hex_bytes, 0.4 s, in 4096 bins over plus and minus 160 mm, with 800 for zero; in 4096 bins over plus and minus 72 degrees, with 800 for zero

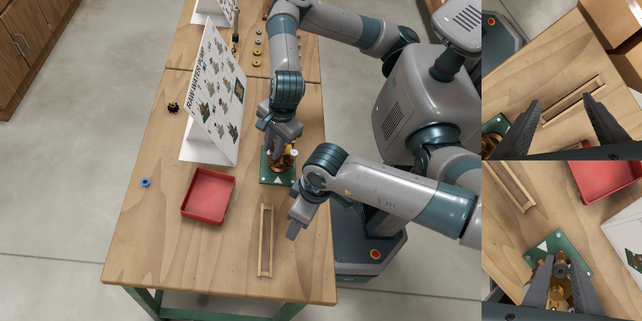R 140 813 581, 0 100 0, -65 0 76, 27. L 187 773 336, 0 100 0, -52 0 -85, 69. Base. Camera 944, 5 83 55, 100 -6 0

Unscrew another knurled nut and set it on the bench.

7F1800800800800800CA67FF80580380080080076A800800800
